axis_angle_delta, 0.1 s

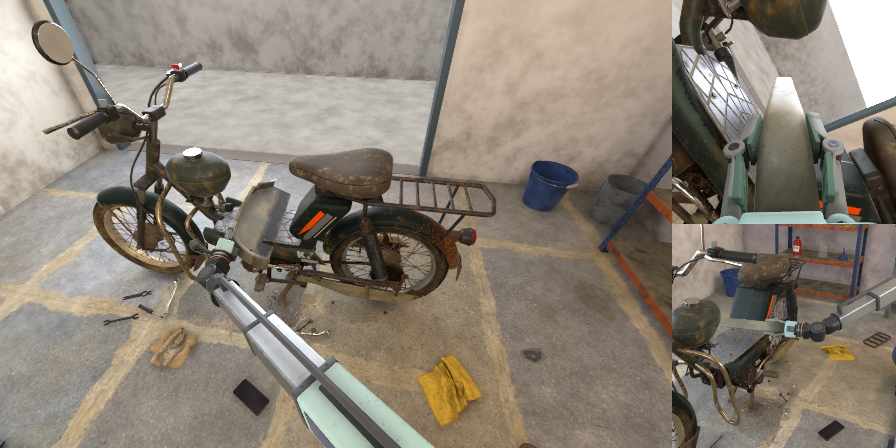R 845 594 610, 100 7 -1, 4 -43 90, 44. Base. Head 3 41. Camera 40 175 1357, 75 4 -66, 5 -100 0

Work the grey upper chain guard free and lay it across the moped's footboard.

position: 3.5 2.2 -4.2; rotation: -0.95 -0.22 -0.22 11.5; gripper: 3.5
base: 0.0 0.0 0.0
